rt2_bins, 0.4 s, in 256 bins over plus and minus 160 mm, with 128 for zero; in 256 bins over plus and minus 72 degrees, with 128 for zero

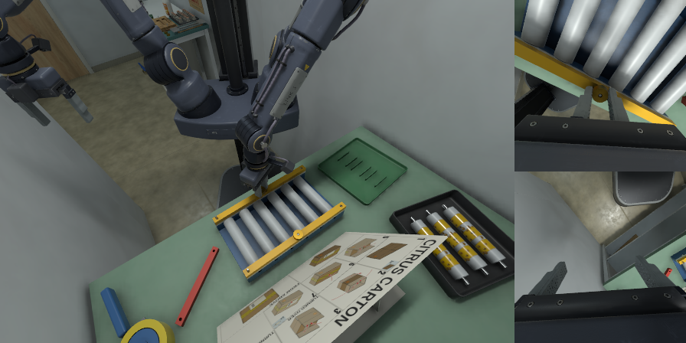R 341 -392 1129, 0 0 -100, 0 100 0, 110. L 412 89 877, 0 0 -100, 85 -52 0, 24. Base. Camera 810 135 1454, -63 -8 -78, -1 100 -9

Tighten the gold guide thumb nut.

0 128 128 128 128 128 128 0 128 128 128 128 128 128 162 128 128 128
